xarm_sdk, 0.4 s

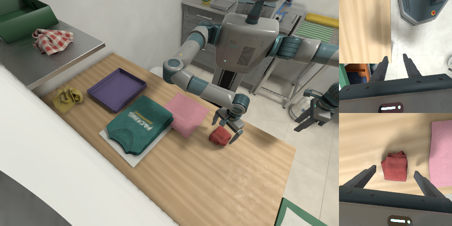R 575 41 71, 0 0 -100, -58 -81 0, 128. L 430 389 142, 0 0 -100, -99 11 0, 50. Base. Camera 1051 -77 839, -52 -22 -82, -38 93 -1
right.set_servo_cartesian([574.9, 41.2, 70.6, 179.8, 0.1, -35.5])
right.set_gripper_position(849)
left.set_servo_cartesian([430.1, 389.3, 142.0, 179.9, 0.0, -96.1])
left.set_gripper_position(331)
base.move(0.0, 0.0, 0.0)

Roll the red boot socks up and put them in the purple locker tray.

right.set_servo_cartesian([574.8, 41.2, 18.5, 179.8, 0.1, -35.5])
right.set_gripper_position(847)
left.set_servo_cartesian([430.1, 389.3, 141.9, 179.9, 0.0, -96.1])
